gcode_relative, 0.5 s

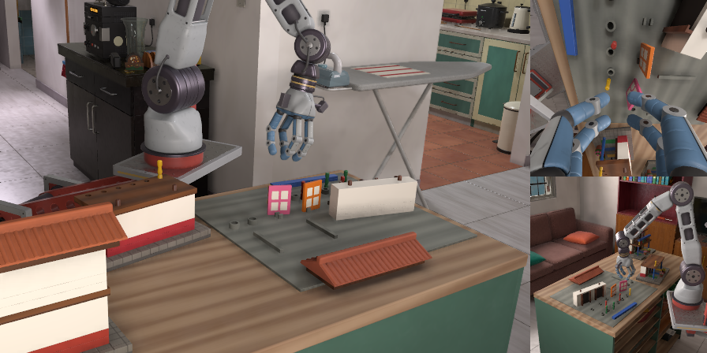R 647 -79 143, -11 -23 -97, 90 -44 0, 23, tips 18 -19 147, 18 20 146, -18 20 147, -18 -20 146. Base. Camera 1217 -1428 603, -39 86 -34, 90 43 5

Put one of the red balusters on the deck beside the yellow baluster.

G91 G1 X61.7 Y98.3 Z-26.8 A-0.2 B-0.1 C-2.8 S23.5
